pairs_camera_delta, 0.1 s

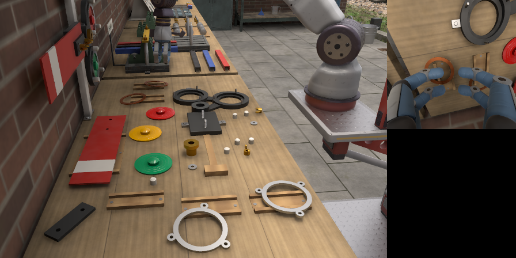R -128 -268 1398, -5 93 36, -5 35 -93, 24, tips 18 -20 131, 18 20 131, -18 20 131, -18 -20 131. Base. Camera 522, -1 -88 -47

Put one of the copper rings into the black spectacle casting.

position x=-13 y=+18 z=+8 rotation rx=-0.5 ry=+0.6 rz=+0.6 grip=+1 thumb thumb_x=+0 thumb_y=+0 thumb_z=+0 index index_x=+0 index_y=+1 index_z=+0 middle middle_x=+0 middle_y=+1 middle_z=+0 ring ring_x=+0 ring_y=-1 ring_z=+0 | base forward=+0 left=+0 turn_left=+0.0
